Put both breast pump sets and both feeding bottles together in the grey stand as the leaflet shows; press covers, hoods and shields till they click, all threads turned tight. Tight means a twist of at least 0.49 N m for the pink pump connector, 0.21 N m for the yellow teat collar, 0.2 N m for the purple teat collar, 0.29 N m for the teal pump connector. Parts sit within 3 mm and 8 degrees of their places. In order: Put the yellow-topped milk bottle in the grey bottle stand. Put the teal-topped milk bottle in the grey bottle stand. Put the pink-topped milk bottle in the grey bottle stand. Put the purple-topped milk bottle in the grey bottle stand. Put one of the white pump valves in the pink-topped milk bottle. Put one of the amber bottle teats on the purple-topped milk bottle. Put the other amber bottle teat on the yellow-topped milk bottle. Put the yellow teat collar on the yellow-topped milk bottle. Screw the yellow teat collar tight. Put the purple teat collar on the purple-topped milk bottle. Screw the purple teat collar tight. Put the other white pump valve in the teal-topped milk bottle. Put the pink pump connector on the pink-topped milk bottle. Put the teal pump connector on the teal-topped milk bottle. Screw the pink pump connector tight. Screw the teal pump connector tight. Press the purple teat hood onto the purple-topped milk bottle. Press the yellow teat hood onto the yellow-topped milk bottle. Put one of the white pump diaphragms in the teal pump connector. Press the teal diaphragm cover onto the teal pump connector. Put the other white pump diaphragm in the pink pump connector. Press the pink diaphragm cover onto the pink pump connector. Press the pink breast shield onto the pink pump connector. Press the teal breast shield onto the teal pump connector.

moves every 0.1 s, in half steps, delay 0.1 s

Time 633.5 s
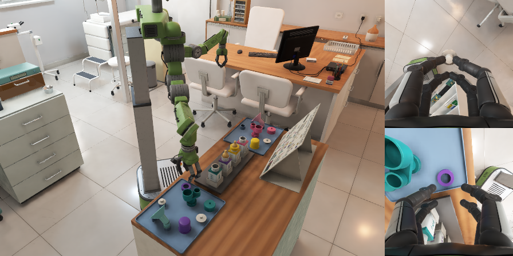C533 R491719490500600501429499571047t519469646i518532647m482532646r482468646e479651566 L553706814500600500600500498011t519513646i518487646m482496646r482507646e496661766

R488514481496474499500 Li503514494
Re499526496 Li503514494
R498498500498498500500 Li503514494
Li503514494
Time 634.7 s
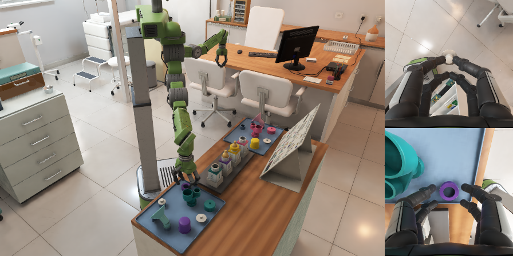C533 R488728487500600500418500558047t519469646i518532647m482532646r482468646e478654562 L553706814500600500600500498011t519513646i518487646m482496646r482507646e496661766

R498520501 Li503514494
R498512501 Li503514494
Re500512500 Li503514494e500498500
Li503514494
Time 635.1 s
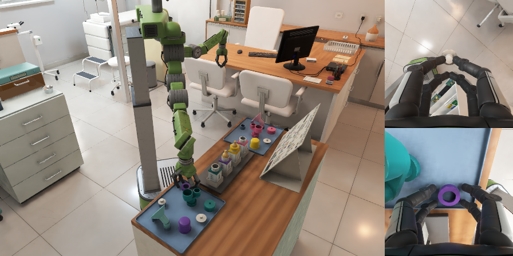C533 R488732486500600500418500558047t519469646i518532647m482532646r482468646e478656562 L553706814500600500600500498011t519513646i518487646m482496646r482507646e496661766

Li503514494
Li504514494
Rt500505500i500495500m500495500r500504501 Li504514494
Li504514494
Ri500495500r500504500 Li504514494
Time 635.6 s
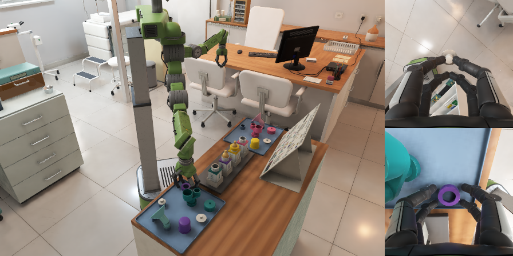C533 R488732486500600500418500558043t519471646i518530647m482530646r482469646e478658562 L553706814500600500600500498011t519513646i518487646m482496646r482507646e496661766

Rt500505500i500495500m500495500r500505500 Li504514494
Ri500495500m500496500r500506500 Li504514494
Rt500504500i500495500m500496500 Li504514494
Rt500504500i500495500m500496500r500505500 Li504514494
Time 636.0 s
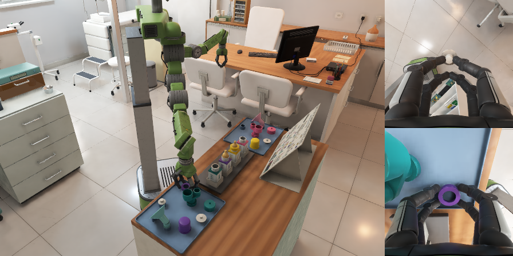C533 R488732486500600500418500558032t519477646i518524647m482524646r482473647e478658562 L553706814500600500600500498011t519513646i518487646m482496646r482507646e496661766

Rt500504500i500495500m500496500r500506500 Li504514494
Rt500499500i500499500m500496500r500506500 Li504514494
Rt500501500i500498500m500499500r500502500 Li504514494
Rt500514495i500480492m500482493r500519492 Li504514494
Rt500527488i500463481m500465482r500536481 Li504514494
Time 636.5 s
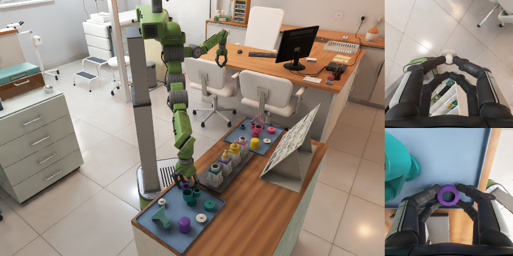C533 R488732486500600500418500558029t519477647i518522647m482522647r482476647e478658562 L553706815500600500600500498011t519513646i518487646m482496646r482507646e496661766

Rt500530485i500459476m500460477r500541477 Li504514494
Rt499523489i500467483m500468484r500533484 Li504514494
R500488500m500469485r500532485 Li504514494
R501472502500498500500t498522490 Lt499490496i504514494
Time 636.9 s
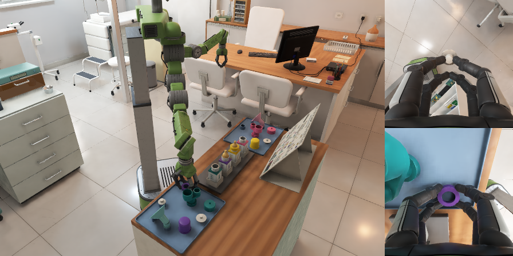C533 R488732487500600500418500558022t520481645i518519646m482519645r482480645e478658562 L553706814500600500600500498011t519513646i518487646m482496646r482507646e496661766

R512448509500488500500 Li504514494
R528420521500472500500 Li504514494
R548402533500454500500t499524489i500465482m500467483r500534483e520476528 Li504514494
R564398543502436500500t499527487i500461478m500463480r500538480e528478530 Li504514494
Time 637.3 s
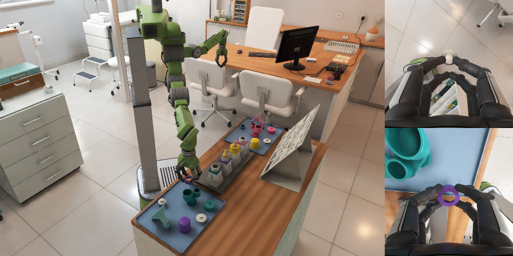C533 R493719489500600499411501545022t520481645i518519646m482519645r482480645e479655565 L553706814500600500600500498011t518513646i518487646m482496646r482507646e496661766

R576406550502424500500t499530484i500458474m500459476r500542476 Li503514494
R585414554502418500500t498531483i500456472m500457474r500543474 Li503514494
R590424560504416501500e538466528 Li503514494
R596432563504418499500e540472529 Li503514494e500500500
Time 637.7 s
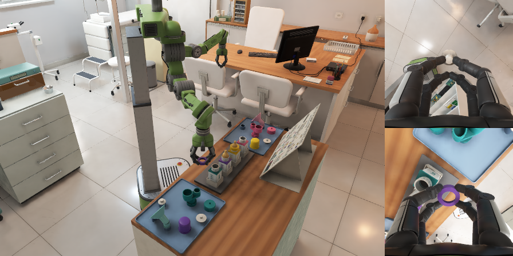C533 R510700500500600499400500492021t520482645i518519646m482519645r482480645e485649572 L553706815500600500600500498011t518513646i518487646m482496646r482507646e496660766

R596452561502428499500e541480527 Li503514494e500502500
R589478557502444500500e538492522 Li503514494
R569498546502462500500e531500516 Li503514494
R542510529502478499500t498528485i501459475m501460477r501540477e518506511 Li503514494
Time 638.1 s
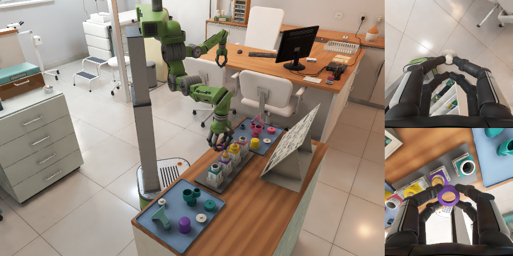C533 R529692512500600499416499446021t520482645i518519646m482519645r482480645e493646578 L554706815500600500600500498011t518513646i518487646m482496646r482507646e496660766

R519512515502490499500t498522490i501466483m501468484r501533485e509506504 Li503514494
Rt498521490i501467483r501531485e504504499 Li503514494
Ri501467483r501531485 Li503514494
Ri501467483m501469485r501532485 Li502514494
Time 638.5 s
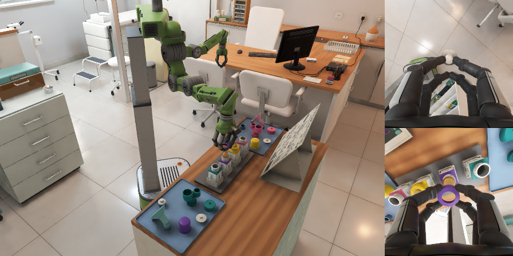C533 R533694515500600501419500441021t520481645i518519646m482519645r482480645e495647580 L553706814500600500600500498011t518513646i518487646m482496646r482507646e496661766

Li502514494
R500500500 Li502514494
R501504496 Li502514494
R504510493 Li502514494
R504518491499500498500 Li502514494
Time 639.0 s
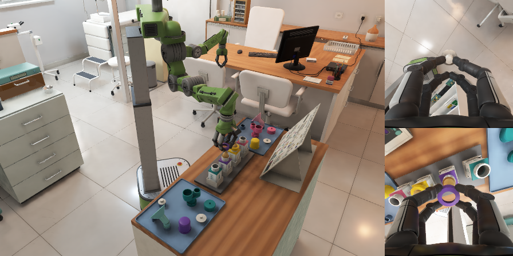C533 R534695515500600501419500441022t519481645i518519646m482519645r482480645e496647580 L553706815500600500600500498011t518513646i518487646m482496646r482507646e496660766

R504524491 Li502514494
R502528492498500500500i501467483m501469484r501532485 Li502514494
R499526496i501467483m501469484r501532485 Li502514494
R498524501i501467483m501469484r501532485 Li502514494
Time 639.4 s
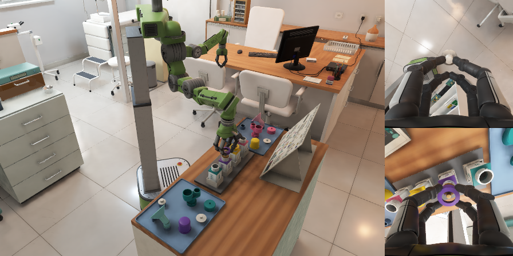C533 R535700512501600500419501441022t519481645i518519646m482519645r482480645e497650578 L553706815500600500600500498011t518513646i518487646m482496646r482507646e496660766

R498520501i501467483m501469484r501532485 Li502514494
R498514501i501467483m501469484r501532485 Li501514494
R498512501i501467483m501469484r501532485 Li501514494
R498508501i501467483m501469484r501532485 Li501514494
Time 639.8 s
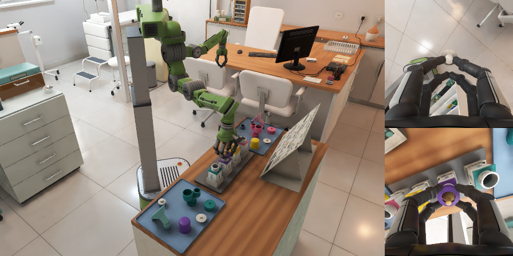C533 R535704512501600500419500441022t519481645i518519646m482519645r482480645e496652579 L553706815500600500600500498011t518513646i518487646m482496646r482507646e496660766

R498504501i501467483m501469484r501532485
Ri501467483m501469484r501532485
Rt498524489i501465482m501466483r501534484
Rt498523490i502466483m502468484r502533485
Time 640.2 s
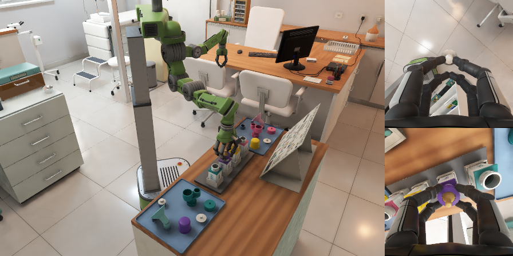C533 R535705512501600499419500441021t519481645i518519646m482519645r482480645e496653579 L553706815500600500600500498011t518513646i518487646m482496646r482507646e496660766

Rt498525488i501463480m501464481r502536482
R498502500500506500500t498530484i501458474m501459475r501542476
R498502500500518500500t498531483i501456472m501457474r501543474
R498502501500542500500i501456472m501457473r501543474
R498502501500570500500i501456472m501457473r501543474
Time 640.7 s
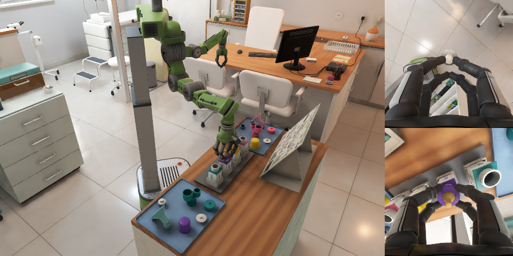C533 R535705512501600499414500449021t519482645i518519646m482519645r482480645e496653579 L553706815500600500600500498011t518513646i518487646m482496646r482507646e496660766

R498502501500594498500i501456472m501457473r501543474
R498502501500610498500i501456472m501457473r502543474
R497502503500618500500i502456472m502457474r502543474
R500502502500620500500i502456472m502457474r502543474
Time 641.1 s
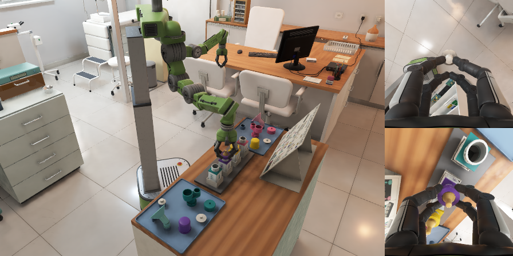C533 R535706512500600499401501517021t519482645i518519646m482519645r482480645e497657578 L553706815500600500600500498011t518513646i518487646m482496646r482507646e496660766

R500502502500620500500i502456472m502457473r502543474
R500502502500620500500i502456472m502457473r502543474
R500502502498620500500i502456472m502457473r502543474
R500502502498620500500i502456472m502457473r502543474
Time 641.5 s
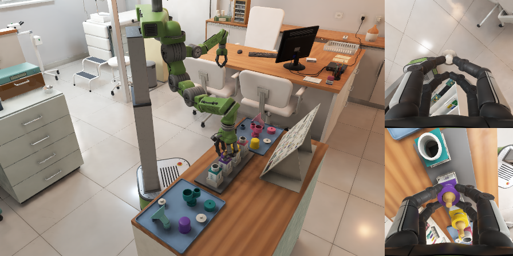C533 R535706513499600499450500587021t519482645i518519646m482519645r482480645e498661578 L553706815500600500600500498011t518513646i518487646m482496646r482507646e496660766

R500502502500618498500i502456472m502457474r502543474
R500502500500620498500i502456472m502457474r502543474
R500502500500620500500i502456472m502457473r502543474
R500502500500620500500i502456472m502457473r502543474
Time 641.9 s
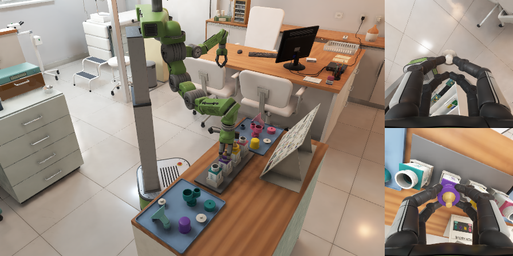C533 R535706513499600500535500594021t519482645i518519646m482519645r482480645e498664576 L553706815500600500600500498011t518513646i518487646m482496646r482507646e496660766

R500502500500620500500i502456472m502457473r502543474e503508495
R500502500500620498500i502456472m502457473r502543474e501502496
R498502500500620500500i502456472m502457473r502543474
R498502500500620500500i502457472m502458473r502543474e500504498
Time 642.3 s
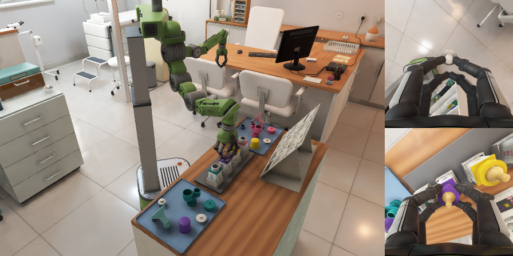C533 R535706513499600501594500534021t519482645i518519646m482519645r482480645e499666575 L553706815500600500600500498011t518513646i518487646m482496646r482507646e496660766

R498502500498618500500i502457472m502457473r502543474e500500500
R498502500500620500500i502457472m502458473r502543474
R498502500500620498500i502456472m502457473r502543474
R498502500500620498500i502456472m502457473r502543474 Lt501490496i499514494
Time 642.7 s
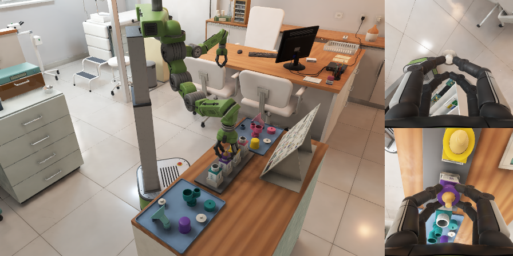C533 R535706512500600501586501449021t519482645i518519646m482519645r482480645e499666575 L553706815500600500600500498011t518513646i518487646m482496646r482507646e496660766

R498502500500614500500i502457472m502457473r502543474 Li499514494
R498502500500604500500i502457472m502457473r502543474 Li498514494
R498502501500584500500i502457472m502457473r502543474 Li498514494
R498502501500558500500i502457472m502457473r502543474 Li498514494
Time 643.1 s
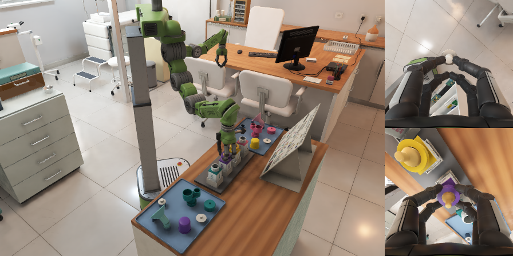C533 R535706512501600501524501403021t519482645i518519646m482519645r482480645e499670574 L553706815500600500600500498011t519513646i518487646m482496646r482507646e496660766

R498502500500532500500i502456472m502457473r502543474 Li498514494
Ri502456472m502457473r502543474 Li499514494
Ri502457472m502457473r502543474 Li499514494
Ri502457472m502457473r502543474 Li499514494
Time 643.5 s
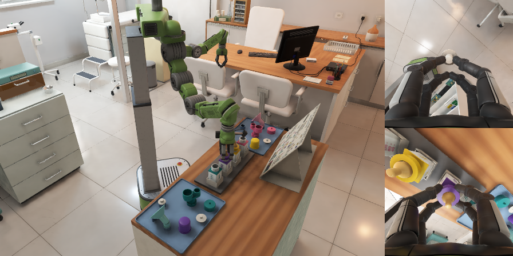C533 R535706512501600501504501400021t519482645i518519646m482519645r482480645e499671574 L553706815500600500600500498011t519513646i518487646m482496646r482507646e496660766

Ri502456472m502457473r502543474 Li499514494
R498500500i502456472m502457473r502543474 Li499514494
Ri502457472m502457473r502543474 Li499514494
Ri502456472m502457473r502543474 Li499514494
Ri502457472m502457473r502543474 Li499514494
Rt499520491i502471486m502472487r502528487 Li499514494
Rt500503499i500494499m500495499r500505499
Rt500499500i500501500m500501500r500499500
Rt500499500i500501500m500501500r500499500
Rt500499500i500501500m500501500r500499500
Rt500498500i500502500m500502500r500499500
Rt499494500i500507500m500507500r500495500
Rt499492500i500509500m500509500r500493500
Ri500508500m500507501r500493501
